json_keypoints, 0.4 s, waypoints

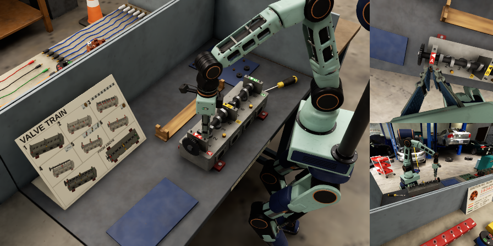R 393 255 190, -1 0 -100, 19 -98 0, 9. Base. Camera 159 1109 1140, 24 -65 -72, -94 -34 0
{"arm": {"points": [394.5, 255.0, 310.1, 390.1, 269.0, 190.1, 395.6, 240.4, 190.1]}, "base": [0.0, 0.0, 0.000]}

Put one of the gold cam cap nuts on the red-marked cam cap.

{"arm": {"points": [396.9, 257.1, 302.7, 393.3, 266.6, 182.7, 397.1, 247.0, 182.7]}, "base": [0.0, 0.2, 0.000]}
